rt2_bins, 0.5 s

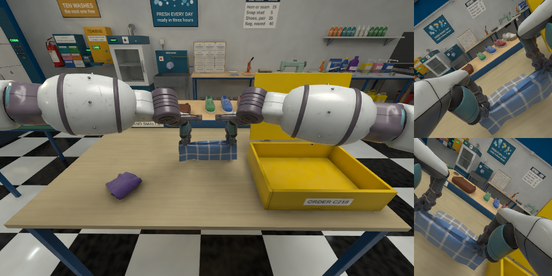R 829 -106 157, 14 0 -99, 99 6 14, 0, tips 19 43 154, 33 59 154, 8 63 154. L 828 93 154, 14 -1 -99, -99 5 -14, 0, tips 21 -45 153, 33 -62 155, 10 -62 153. Base. Head 0 32. Camera 246 0 519, 85 0 -52, 0 -100 0

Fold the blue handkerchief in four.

0 113 128 113 128 123 128 255 128 128 128 128 128 128 128 128 128 113 127 113 128 123 128 255 128 128 128 128 128 128 128 128 128 128 128 128 128 128
